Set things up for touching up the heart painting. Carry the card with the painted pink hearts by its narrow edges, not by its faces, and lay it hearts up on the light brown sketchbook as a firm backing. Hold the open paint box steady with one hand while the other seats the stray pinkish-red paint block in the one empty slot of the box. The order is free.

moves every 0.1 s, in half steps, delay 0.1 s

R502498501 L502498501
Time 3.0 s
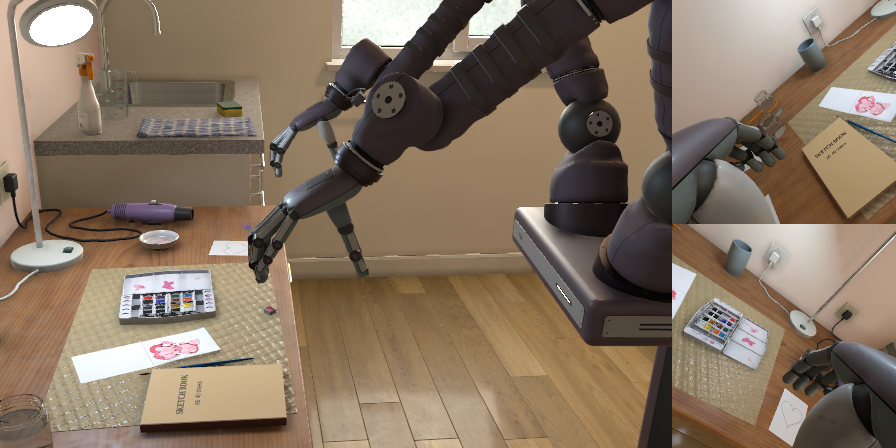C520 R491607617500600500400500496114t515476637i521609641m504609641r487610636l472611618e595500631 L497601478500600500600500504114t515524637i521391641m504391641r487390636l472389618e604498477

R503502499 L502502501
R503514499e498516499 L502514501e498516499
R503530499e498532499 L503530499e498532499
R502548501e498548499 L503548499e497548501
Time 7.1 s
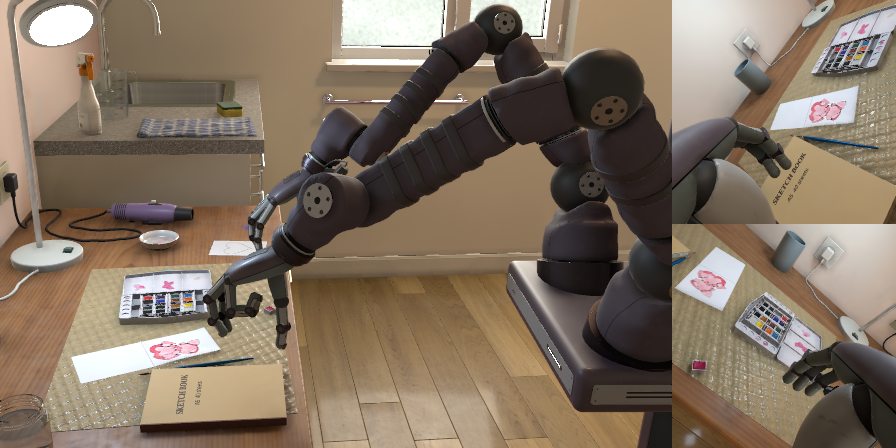C520 R482639594504600502402504481114t515476637i521609641m504609641r487610636l472611618e583534625 L474635495494599492594503466083t515504643i523406641m506407640r491467568l477468561e585537476

R461506403501482496500 L412512568493542508500m500497500
R460506400501482496500 L412510568493542508500
R460506400501482496500 L412512568491542507500
R460506402500482496500 L412510568490544509500
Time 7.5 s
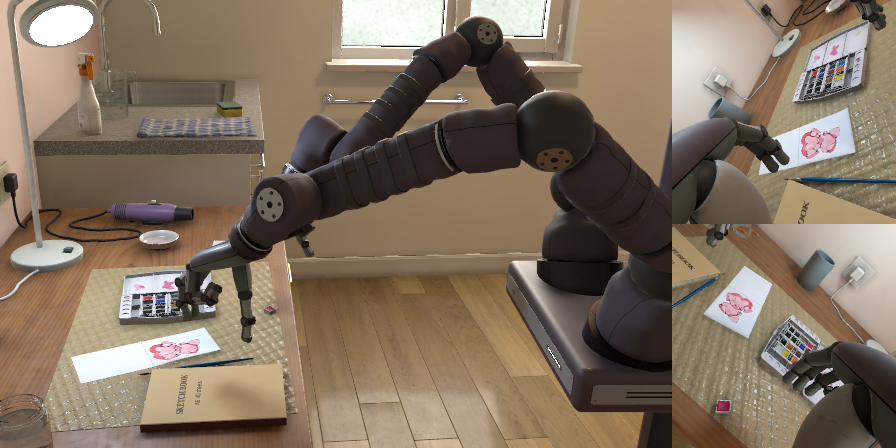C520 R475640577506600503405507471114t515476637i521609641m504609641r487610636l472611618e573539620 L458637506488599489582504443098t515515639i523402640m506401640r491468570l478468563e571550473

R461506403501480496500 L413512566490544509500
R461508403501480496500e438560467 L413512566490544509500
R463514403501482496500 L412514568491544507500
R466526413500484496500 L419528562491540507500e422632587
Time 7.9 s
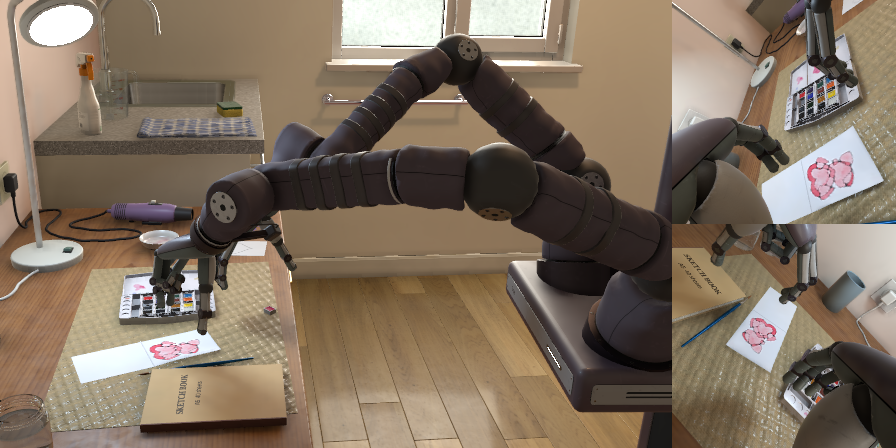C520 R468642560509599505409510460114t515476637i521609641m504609641r487610636l472611618e563548615 L442639518481597488564503423098t515515639i523402640m506401640r491468570l478468563e557568476

R472542431499488497500 L432548550493532506500
R481554451501490498500 L455566532496522505500
R490556472 L476568516497512503500
R496546488 L491552507
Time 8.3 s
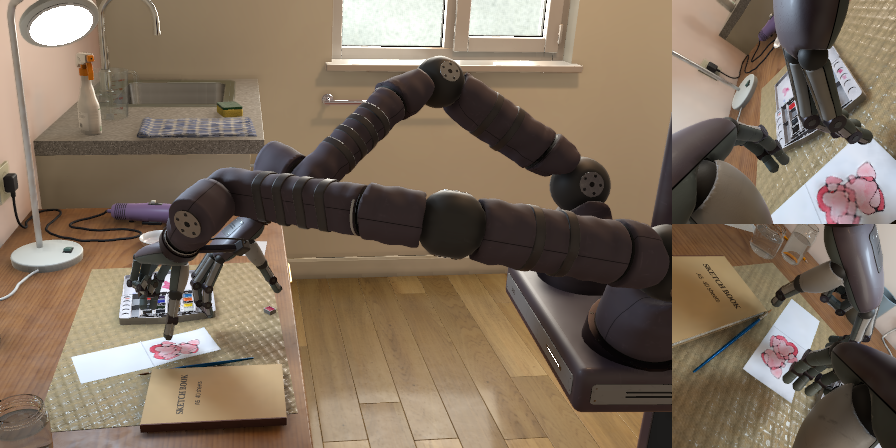C520 R463649549511599506412512453114t515476637i521609641m504609641r487610636l472611618e554558608 L430648526476596488549502413098t515515639i523402640m506401640r491468570l478468563e546588492

R501526496 L499528502
R503510499
hold
hold
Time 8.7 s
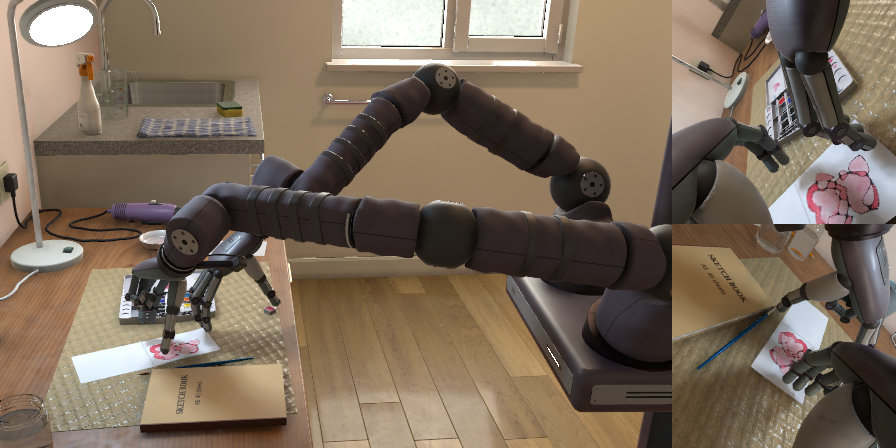C520 R463654548511599506413512453114t515476637i521609641m504609641r487610636l472611618e552561606 L429653527475596488548501412098t515515639i523402640m506401640r491468570l478468563e544593495

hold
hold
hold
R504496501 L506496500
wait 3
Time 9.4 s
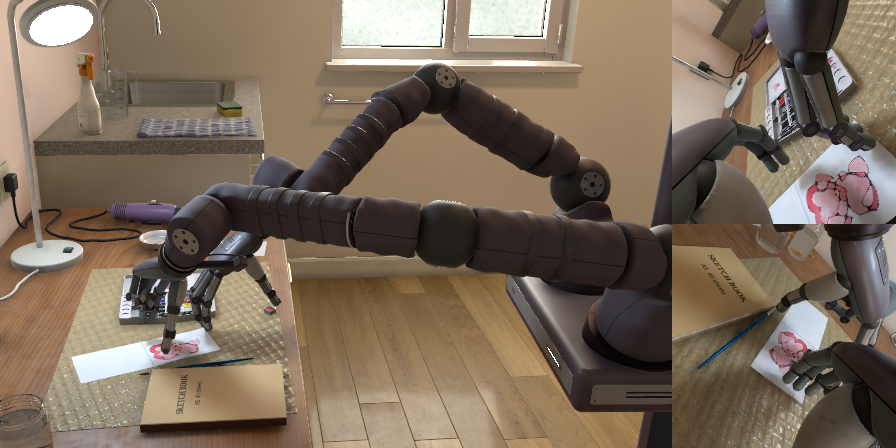C520 R463654548511599506413512453114t515476637i521609641m504609641r487610636l472611618e552560606 L430653527475596488548501412098t515515639i523402640m506401640r491468570l478468563e544593494

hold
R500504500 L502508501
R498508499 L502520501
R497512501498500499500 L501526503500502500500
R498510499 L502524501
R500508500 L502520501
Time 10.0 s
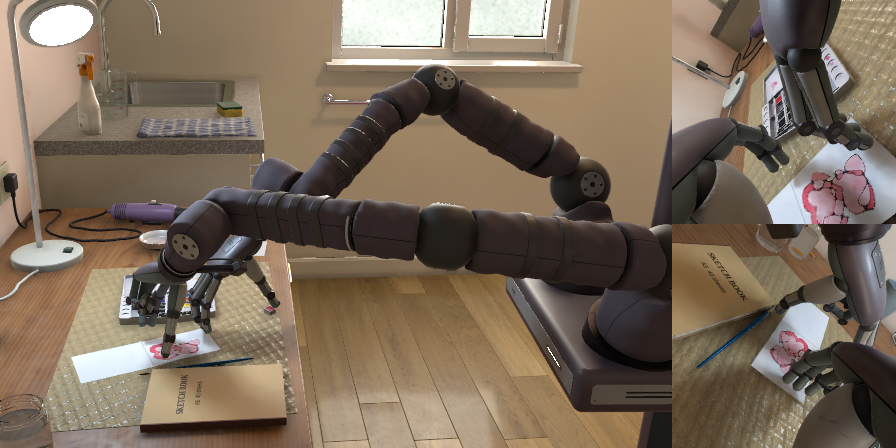C520 R463655548511599506413512453114t515476637i521609641m504609641r487610636l472611618e552561606 L429655527475596488548501412098t515515639i523402640m506401640r491468570l478468563e544594495

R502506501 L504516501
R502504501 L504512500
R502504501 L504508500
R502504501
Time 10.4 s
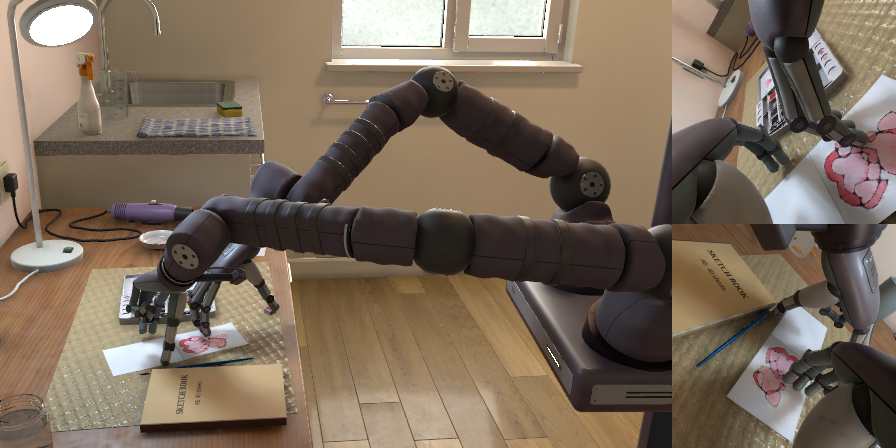C520 R462657548511599505413512453114t515476637i521609641m504609641r487610636l472611618e551562606 L429659527475596488547501412098t515515639i523402640m506401640r491468570l478468563e544596495

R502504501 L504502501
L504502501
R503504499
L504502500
